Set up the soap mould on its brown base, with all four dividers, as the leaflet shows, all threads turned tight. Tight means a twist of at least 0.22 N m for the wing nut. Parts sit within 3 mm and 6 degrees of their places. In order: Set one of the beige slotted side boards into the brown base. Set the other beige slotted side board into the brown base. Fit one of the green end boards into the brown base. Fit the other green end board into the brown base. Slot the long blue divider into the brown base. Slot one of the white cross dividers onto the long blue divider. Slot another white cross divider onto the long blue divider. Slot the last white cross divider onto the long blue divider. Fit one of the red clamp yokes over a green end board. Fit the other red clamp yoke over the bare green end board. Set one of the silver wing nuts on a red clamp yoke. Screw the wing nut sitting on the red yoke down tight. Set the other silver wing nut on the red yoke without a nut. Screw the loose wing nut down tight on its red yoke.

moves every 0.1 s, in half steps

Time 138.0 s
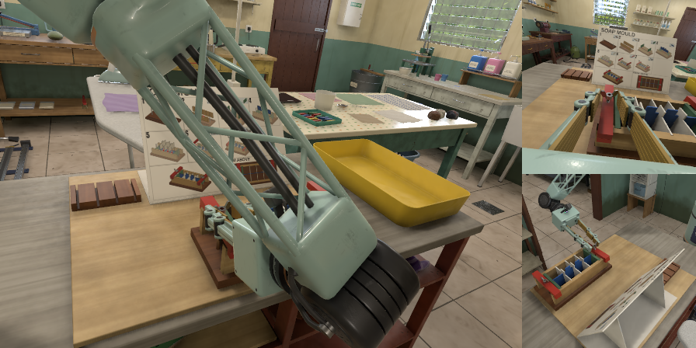C527 R492586377457535583589500546041e438483328

hold
R500500500
R500502500500498500500
hold
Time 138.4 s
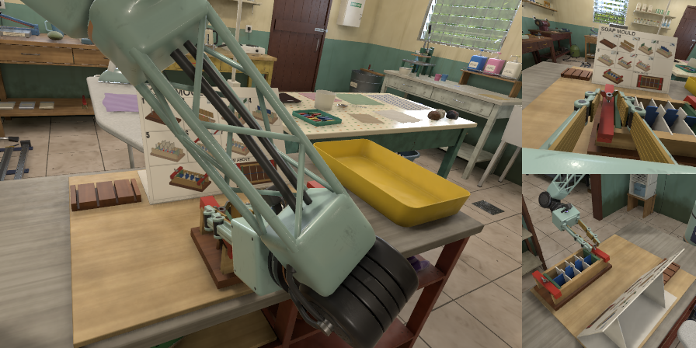C527 R492586377457536583588500547041e438482328

R502502500501500504500
R500504498
R500506500
R500506500502500500500
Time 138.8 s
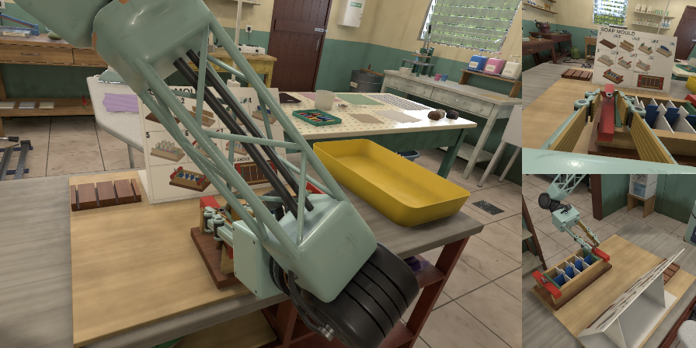C527 R492587377456535583589501546041e438484327

R500506500
R500506500
R500504500
hold
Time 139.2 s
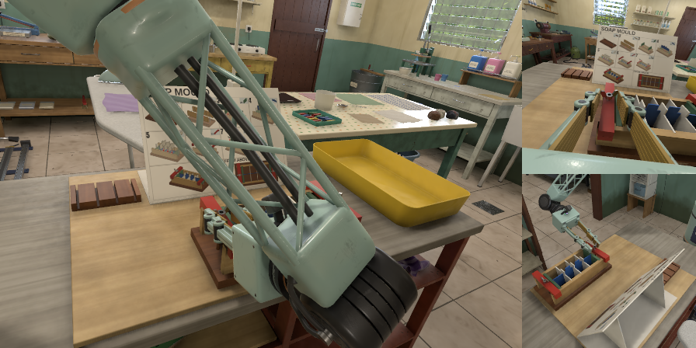C527 R492588377456534583588501547041e439485327

hold
R500502500500500500513
hold
hold
R500500500
